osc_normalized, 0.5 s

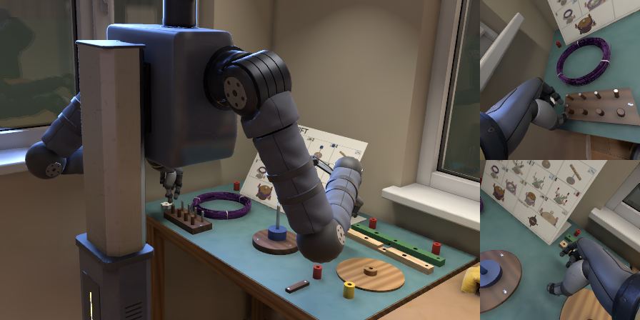R 506 -85 89, -10 26 -96, 96 29 -2, 44, tips 15 6 124, 15 87 125, 6 43 74, -10 40 66, -21 39 59. L 268 356 73, 0 0 -100, -88 -47 0, 10, tips 15 -29 124, 15 -64 126, 6 -44 75, -10 -40 67, -21 -39 60. Base. Camera -588 -953 658, 63 73 -28, 76 -64 4

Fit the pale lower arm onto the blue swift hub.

[0.483, -0.557, -0.081, -0.104, -0.031, -0.351, 0.08, 0.000, 0.000, 0.000, 0.000, 0.000, 0.000, 0.000, 0.000, 0.000, 0.000, 0.000, 0.000, 0.000, 0.000, 0.000, 0.000, 0.000, 0.000, 0.000, 0.000, 0.000, 0.80, 0.000, 0.000, 0.000, 0.000, 0.000, 0.000, 0.000, 0.000, 0.000, 0.000, 0.000, 0.000, 0.000, 0.000, 0.000, 0.000, 0.000, 0.000]
